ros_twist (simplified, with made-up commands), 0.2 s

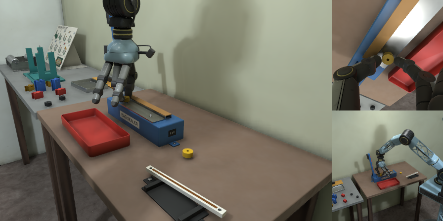R 757 199 99, -1 1 -100, -95 -30 0, 26, tips 0 -25 176, 30 123 159, 0 24 178, -30 123 158. Camera 171 -388 355, 76 54 -36, 58 -81 1

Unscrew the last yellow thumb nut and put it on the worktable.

twist: {linear: {x: 0.003, y: -0.001, z: -0.004}, angular: {x: -0.01, y: -0.02, z: -0.05}}
gripper: {position: 0.023}
thumb: {thumb_x: 0.000, thumb_y: 0.000, thumb_z: 0.000}
index: {index_x: 0.000, index_y: 0.000, index_z: 0.000}
middle: {middle_x: 0.000, middle_y: -0.012, middle_z: -0.004}
ring: {ring_x: 0.000, ring_y: -0.005, ring_z: 0.005}
